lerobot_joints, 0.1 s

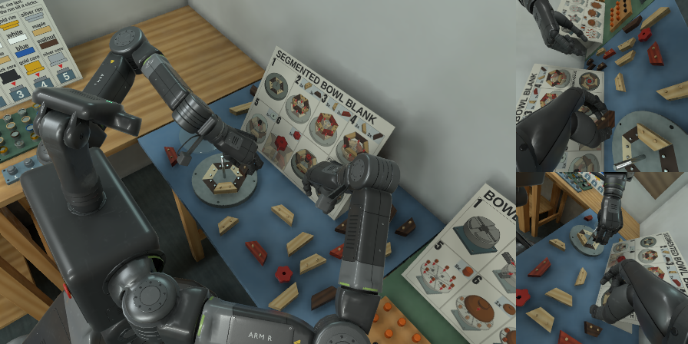R joints 95 51 -61 94 116 -90 -41, 470 -198 162, 0 0 -100, 1 100 0, 28, tips 15 17 125, 15 77 126, 6 44 74, -10 40 66, -21 39 60. L joints 113 34 -89 128 71 -68 36, 413 18 113, 25 14 -96, -51 86 0, 20, tips 15 -28 124, 24 -63 126, 7 -63 125, -10 -42 56, -22 -41 51. Torso joints 204. Base. Camera 59 -530 931, 36 50 -79, 80 -59 -1
{"right_j1.pos": 94.6, "right_j2.pos": 51.2, "right_j3.pos": -61.5, "right_j4.pos": 93.8, "right_j5.pos": 116.0, "right_j6.pos": -89.6, "right_j7.pos": -41.4, "right_grip.pos": 30, "right_thumb_x.pos": 15.1, "right_thumb_y.pos": 16.7, "right_thumb_z.pos": 124.6, "right_index_x.pos": 15.0, "right_index_y.pos": 76.7, "right_index_z.pos": 125.9, "right_middle_x.pos": 6.4, "right_middle_y.pos": 43.6, "right_middle_z.pos": 73.8, "right_ring_x.pos": -10.0, "right_ring_y.pos": 40.3, "right_ring_z.pos": 65.8, "right_little_x.pos": -21.2, "right_little_y.pos": 38.7, "right_little_z.pos": 59.7, "left_j1.pos": 112.8, "left_j2.pos": 34.5, "left_j3.pos": -89.3, "left_j4.pos": 127.7, "left_j5.pos": 70.7, "left_j6.pos": -67.8, "left_j7.pos": 35.7, "left_grip.pos": 21, "left_thumb_x.pos": 15.3, "left_thumb_y.pos": -27.8, "left_thumb_z.pos": 124.3, "left_index_x.pos": 24.3, "left_index_y.pos": -62.6, "left_index_z.pos": 125.6, "left_middle_x.pos": 6.7, "left_middle_y.pos": -63.3, "left_middle_z.pos": 125.0, "left_ring_x.pos": -10.5, "left_ring_y.pos": -42.2, "left_ring_z.pos": 56.1, "left_little_x.pos": -21.7, "left_little_y.pos": -41.4, "left_little_z.pos": 51.2, "t1.pos": 203.6, "forward.pos": 0.0, "left.pos": 0.0, "turn_left.pos": 0.0}

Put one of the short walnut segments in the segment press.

{"right_j1.pos": 93.9, "right_j2.pos": 51.3, "right_j3.pos": -61.8, "right_j4.pos": 93.8, "right_j5.pos": 115.8, "right_j6.pos": -89.1, "right_j7.pos": -41.8, "right_grip.pos": 30, "right_thumb_x.pos": 15.1, "right_thumb_y.pos": 16.0, "right_thumb_z.pos": 124.6, "right_index_x.pos": 15.0, "right_index_y.pos": 76.7, "right_index_z.pos": 125.9, "right_middle_x.pos": 6.4, "right_middle_y.pos": 43.7, "right_middle_z.pos": 73.7, "right_ring_x.pos": -10.0, "right_ring_y.pos": 40.4, "right_ring_z.pos": 65.7, "right_little_x.pos": -20.7, "right_little_y.pos": 38.7, "right_little_z.pos": 59.0, "left_j1.pos": 108.2, "left_j2.pos": 36.0, "left_j3.pos": -93.2, "left_j4.pos": 130.5, "left_j5.pos": 62.9, "left_j6.pos": -65.7, "left_j7.pos": 38.2, "left_grip.pos": 5, "left_thumb_x.pos": 20.3, "left_thumb_y.pos": -56.8, "left_thumb_z.pos": 113.3, "left_index_x.pos": 21.8, "left_index_y.pos": -47.9, "left_index_z.pos": 120.5, "left_middle_x.pos": 5.9, "left_middle_y.pos": -50.7, "left_middle_z.pos": 120.0, "left_ring_x.pos": -10.7, "left_ring_y.pos": -42.5, "left_ring_z.pos": 55.8, "left_little_x.pos": -21.0, "left_little_y.pos": -40.5, "left_little_z.pos": 52.0, "t1.pos": 207.7, "forward.pos": 0.0, "left.pos": 0.0, "turn_left.pos": 0.0}
